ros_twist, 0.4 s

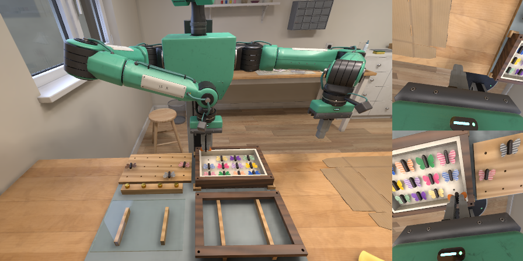R 457 19 99, -1 -1 -100, 1 -100 1, 7. L 488 413 164, 0 0 -100, 1 -100 0, 0. Base. Camera 1024 -3 528, -85 -2 -53, 0 100 -3

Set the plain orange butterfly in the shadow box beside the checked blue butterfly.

right_twist: {linear: {x: 0.002, y: 0.020, z: -0.001}, angular: {x: 0.00, y: 0.00, z: 0.00}}
right_gripper: {position: 0.004}
left_twist: {linear: {x: 0.000, y: -0.001, z: 0.000}, angular: {x: 0.00, y: 0.00, z: 0.00}}
left_gripper: {position: 0.000}
cmd_vel: {linear: {x: 0.000, y: 0.000}, angular: {z: 0.000}}
